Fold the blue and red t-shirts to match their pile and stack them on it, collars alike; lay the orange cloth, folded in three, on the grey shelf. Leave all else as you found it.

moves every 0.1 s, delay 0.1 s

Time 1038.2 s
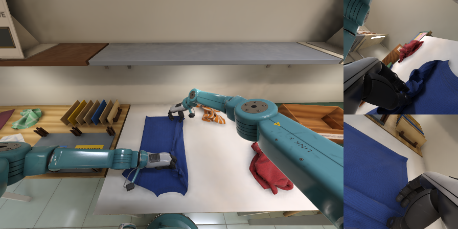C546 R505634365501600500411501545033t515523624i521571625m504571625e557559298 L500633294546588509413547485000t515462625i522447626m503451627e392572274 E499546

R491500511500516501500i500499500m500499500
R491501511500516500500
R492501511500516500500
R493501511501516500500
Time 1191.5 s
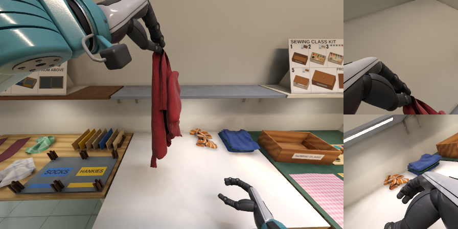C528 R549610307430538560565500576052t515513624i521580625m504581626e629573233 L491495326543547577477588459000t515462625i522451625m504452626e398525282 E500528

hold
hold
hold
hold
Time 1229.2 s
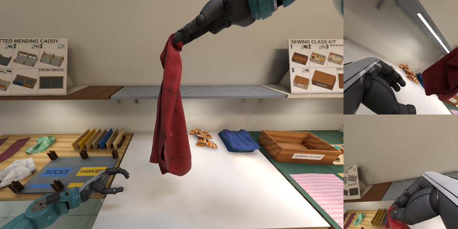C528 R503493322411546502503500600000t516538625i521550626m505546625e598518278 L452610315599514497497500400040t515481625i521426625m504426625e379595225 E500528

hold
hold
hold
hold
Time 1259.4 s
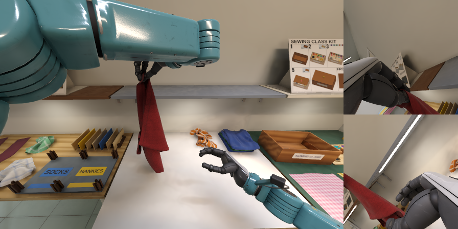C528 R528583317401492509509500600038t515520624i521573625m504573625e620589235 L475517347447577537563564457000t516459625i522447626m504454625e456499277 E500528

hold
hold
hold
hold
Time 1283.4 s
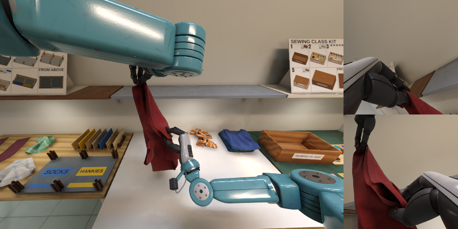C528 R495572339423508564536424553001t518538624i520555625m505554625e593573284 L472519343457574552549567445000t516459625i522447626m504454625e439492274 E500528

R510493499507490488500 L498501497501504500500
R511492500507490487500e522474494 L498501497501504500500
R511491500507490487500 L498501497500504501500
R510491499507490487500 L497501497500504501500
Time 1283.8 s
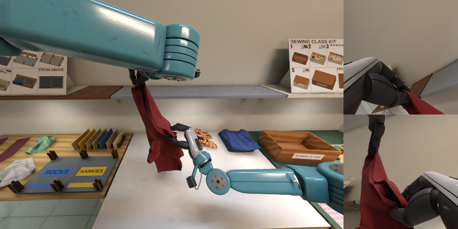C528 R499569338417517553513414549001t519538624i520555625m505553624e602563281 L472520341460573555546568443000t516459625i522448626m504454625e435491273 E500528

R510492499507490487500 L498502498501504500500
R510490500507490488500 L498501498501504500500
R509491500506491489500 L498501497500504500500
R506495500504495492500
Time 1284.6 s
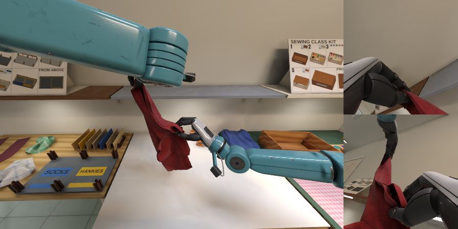C528 R504565337415531542485408537000t520538624i520554625m505553624e609554277 L471521340464572559541569440000t516459625i522448626m504454625e431491272 E500528

hold
Re501508498
R499500500500499500500e502521495
Re503528492
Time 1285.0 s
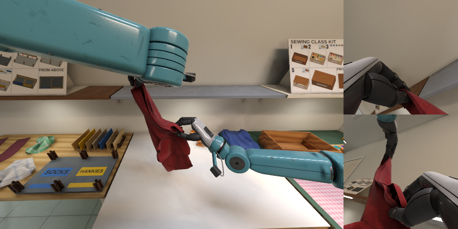C528 R504565337415531541485408537000t520538624i520554625m505553624e610558276 L471521340464572559541569440000t516458625i522448626m504454625e431491272 E500528

Re501530491
Re500530490
Re497530491
R500500500e496529491
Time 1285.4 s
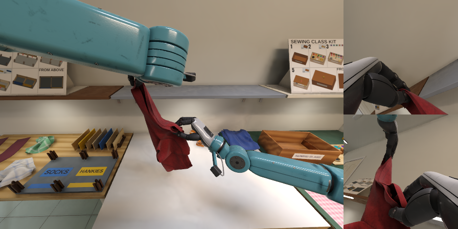C527 R504565337414531541484409537000t520538624i520554625m505553624e609571272 L471520340464572559541569440000t516458625i522447626m504454625e431491272 E500528

Re494529491
Re492529490
Re490527491
Re491523492
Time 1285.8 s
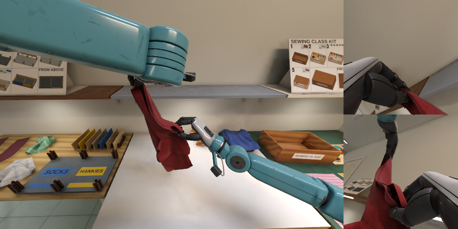C528 R504565337414531541484409537000t520538624i520554625m505553624e606583268 L471520340464572559541569440000t516458625i522447626m504454625e431491272 E500528

Re492517494
hold
Re496508497
R500500500
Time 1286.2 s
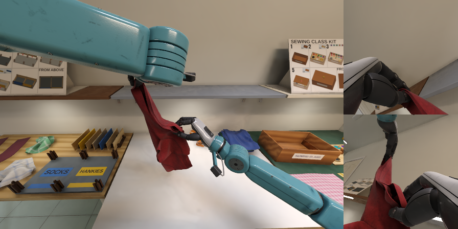C528 R504565337414531541484408537000t520538624i520554625m505553624e604588266 L471521340464572559541569440000t516458625i522447626m504454625e431491272 E500528

hold
hold
hold
Re497506497
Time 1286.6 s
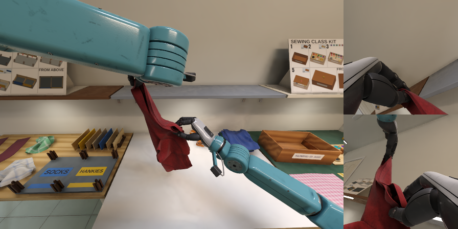C528 R504565337414531541484409537000t520538624i520554625m505553624e603589266 L471520340463572559541569440000t516458625i522447626m504454625e431491272 E500528

hold
hold
hold
R502496500503496495500e510480507 L499500499501501500500
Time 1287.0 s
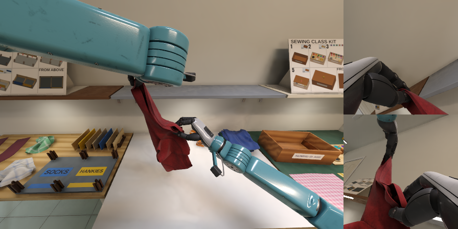C528 R504565337414531541484408537000t520538624i520554625m505553624e603590266 L471520340463572559541569440000t516458625i522447626m504454625e431491272 E500528

R505493499506491490500 L499501498501503501500
R508492500507489488500 L499501498501504501500
R509492500507489488500 L498501498500503500500
R510489499507490487500 L498501497500504500500
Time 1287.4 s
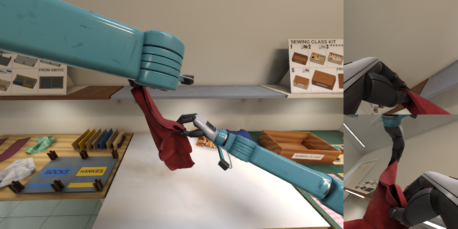C528 R506562337415541533466409525000t520538624i520554625m505552624e610571271 L470521339466571561538570440000t516458625i522447626m504454625e428491271 E500528

R512486498506493487500 L498501496501505500500
R514483497503503491500 L497502495501506501500
R514482496500512495500 L496502495501507501500e486498493
R512483495498516497500 L496502496501507501500
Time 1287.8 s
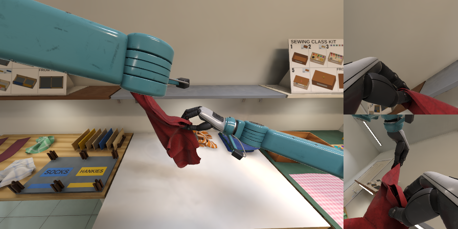C528 R512556336422551537454414522000t520538624i520554625m505552624e616557269 L469522338471570565532571437000t516458625i522447626m504454625e423490269 E500528

R510483495498517499500 L497502496501507500500
R510483496498517499500 L497502496501506500500
R510482497498517498500 L497501496501506500500
R509481496498517499500 L497502495501507501500
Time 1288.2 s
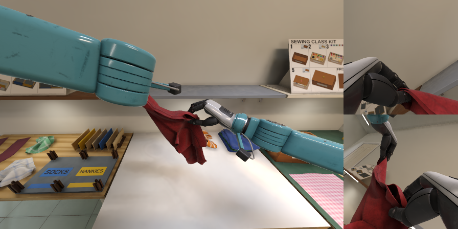C528 R517548335435554554460416536000t520538624i520554625m505552624e620554265 L468522336477569569525572436000t516458625i522447626m504454625e417491268 E500528

R508482495498517499500 L496502495501507501500
R507482496498517498500 L496502496501507501500
R506482496498517498500 L497502496501507500500
R505482496498518498500e493482511 L497502496501507500500
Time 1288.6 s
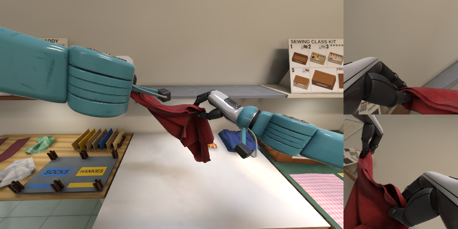C528 R521541333451557566469418547000t520538624i520554625m505552624e619550266 L467523334483567572518574435000t516458625i522447626m504454625e410493266 E500528

R505483497498518498500e489481514 L496502496501507500500
R504483497498518498500 L496502496501507501500
R504484497497518499500 L497502496501506501500e484509498
R504484497497517499500 L497502496501507501500e483512499
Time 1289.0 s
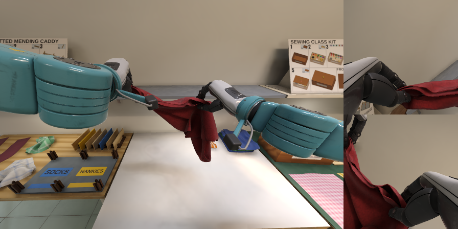C528 R524534332471560575481420557000t519538624i520554625m505552624e613543273 L466524333490566574510575435000t516458625i522447626m503454625e403495264 E500528

R503484497498517498500 L497502496501507500500e481513499
R502484497498518498500 L496502496501507500500
R501486497498517498500e472473516 L496502496501506501500
R501489498498514498500e478476511 L497502497501505501500
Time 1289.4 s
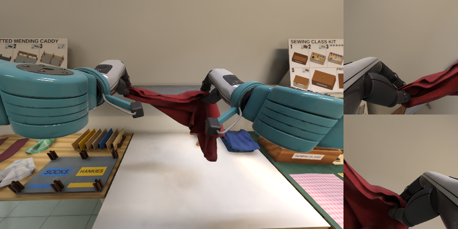C528 R525527331491563577494422563000t519538624i520554625m505552624e603533281 L465525331497565576503576435000t516458625i522447626m503454625e396500263 E500528

R501492499499510499500e483483507 L499501497501504500500
R501496499499505499500
R501498500500502499500
hold
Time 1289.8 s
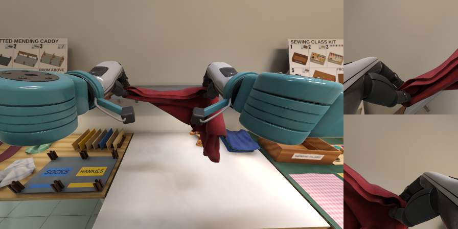C528 R526525331499564577499423564000t519538624i520554625m505552624e599528283 L464525330500564577501577436000t516458625i522447626m503454625e394501262 E500528

R500500500
hold
hold
hold
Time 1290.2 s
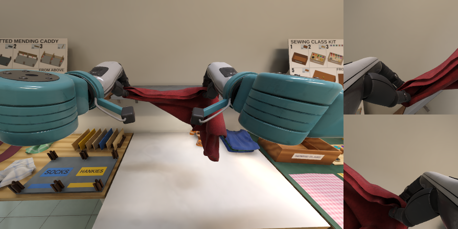C528 R526525330499564577499423564000t519538624i520554625m505552624e598528283 L464525330500564577501577436000t516458625i522447626m503454625e394501262 E500528

hold
hold
hold
hold
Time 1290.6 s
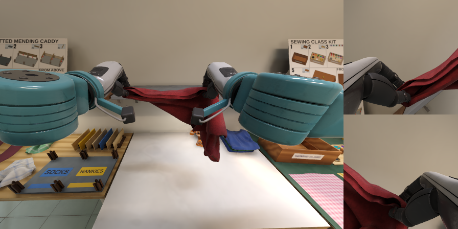C528 R526525330499564577499423564000t519538624i520554625m505552624e598528283 L464525330500564577501577436000t516458625i522447626m503454625e394501262 E500528

hold
hold
hold
hold
hold
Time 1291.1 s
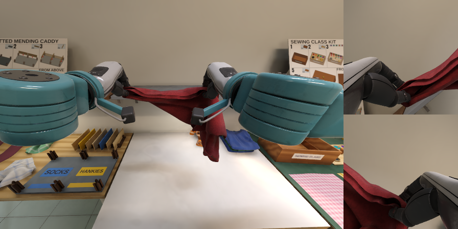C528 R526525330499564577499423564000t519538624i520554625m505552624e598528283 L464525330500564577501577436000t516458625i522447626m503454625e394501262 E500528

hold
hold
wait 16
Rt498517494i501493497m499508500
Rt498520492
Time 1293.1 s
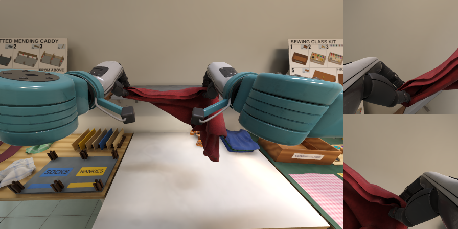C528 R526525330499564577499423564001t519538624i520554625m505554624e598528283 L464525330500564577501577436000t516457625i522447626m503454625e394501262 E500528

Rm499508500
Ri500491496m500510501
Rm500510501
hold
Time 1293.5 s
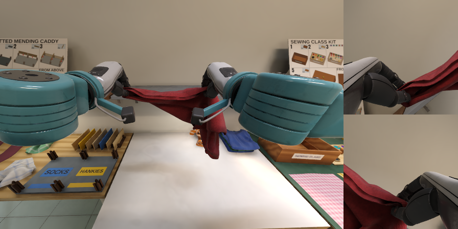C528 R526525330499564577499423564004t517544622i522558626m504567625e598528283 L464525330500564577501577436000t516458625i522447626m503454625e394501262 E500528

Ri498488495
Ri498487495
hold
hold
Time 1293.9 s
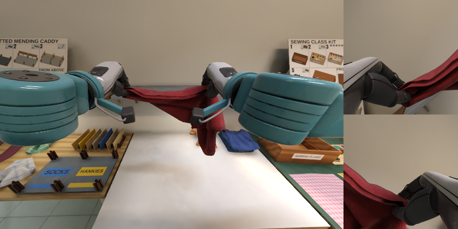C528 R526525330500564577499423564005t516545622i522559626m504571625e598528283 L464525330500564577501577436000t516458625i522447626m503454625e394501262 E500528

hold
hold
hold
hold
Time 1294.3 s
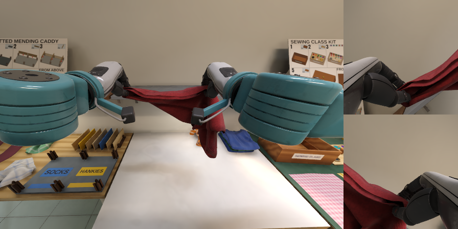C528 R526525330499564577499423564005t516545622i522559626m504571625e598528283 L464525330500564577501577436000t516458625i522447626m503454625e394501262 E500528

hold
hold
hold
hold
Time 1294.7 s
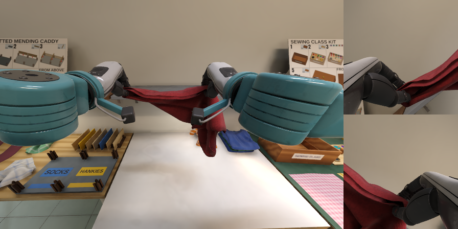C528 R526525330499564577499423564005t516545622i522559626m504571625e598528283 L464525330500564577501577436000t516458625i522447626m503454625e394501262 E500528

hold
hold
hold
hold
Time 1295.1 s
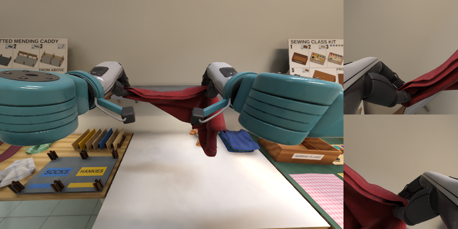C528 R526525330499564577499423564005t516545622i522559626m504571625e598528283 L464525330500564577501577436000t516458625i522447626m503454625e394501262 E500528

hold
hold
hold
hold
hold
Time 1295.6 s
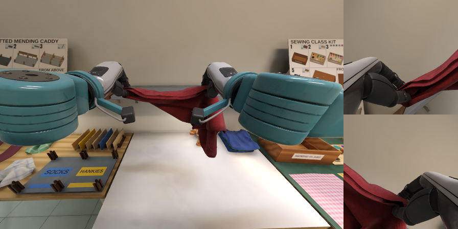C528 R526525330499564577499423564005t516545622i522559626m504571625e598528283 L464525330500564577501577436000t516458625i522447626m503454625e394501262 E500528

hold
hold
hold
hold
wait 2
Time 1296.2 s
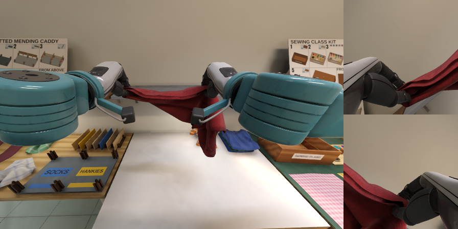C528 R526525330500564577499423564005t516545622i522559626m504571625e598528283 L464525330500564577501577436000t516458625i522447626m503454625e394501262 E500528

hold
hold
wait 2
Rm500491500
Rm500485494
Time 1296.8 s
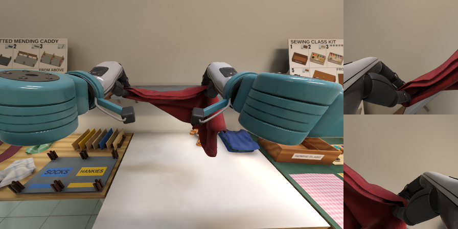C528 R526525330499564577499423564005t516545622i522559626m504571625e598528283 L464525330500564577501577436000t516458625i522447626m503454625e394501262 E500528

Rm500485494
Rm500486493
Rm501486493
Rm501487493
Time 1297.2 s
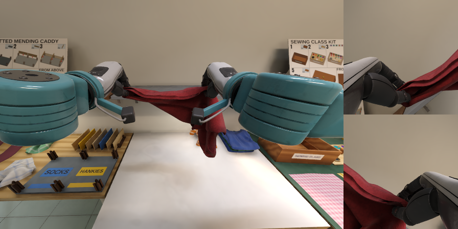C528 R526525330499564577499423564000t516544622i522559626m504559622e598528283 L464525330500564577501577436000t516458625i522447626m503454625e394501262 E500528

Rm501487492
Rm500487492
Rm500487492
Rt500515493m500487491
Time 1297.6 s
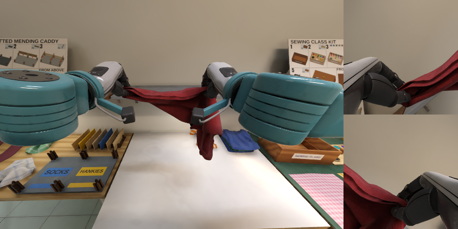C528 R526525330499564577499423564000t518543623i522558626m504553619e598528283 L464525330500564577501577436000t516458625i522447626m503454625e394501262 E500528

Rm502488491
Rm501488491
Ri499502499
Ri499507500m501488491
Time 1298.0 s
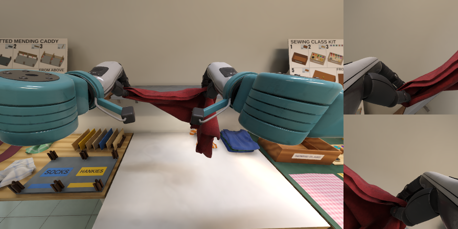C528 R526525330499564577499423564000t519542623i522558625m504549616e598528283 L464525330500564577501577436000t516458625i522447626m503454625e394501262 E500528

Ri499507500m501489490
Ri500508500m501489491
Ri500509500m501489490
hold
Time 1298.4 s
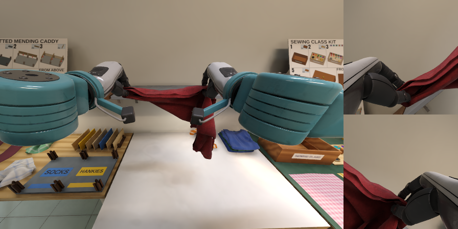C528 R526525330499564577499423564000t520546621i521568626m505546613e598528283 L464525330500564577501577436000t516458625i522447626m503454625e394501262 E500528

R500500500m501490491
Rm501491491
hold
Rm501491491
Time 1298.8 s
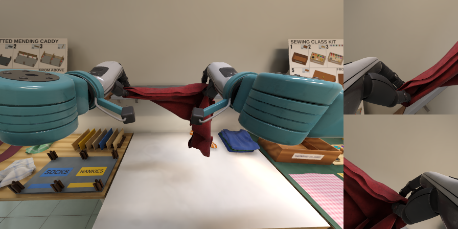C528 R526525331499564577499423564000t521550620i521573626m505544611e598528283 L464525330500564577501577436000t516458625i522447626m503454625e394501262 E500528

hold
Rm501491491
hold
hold
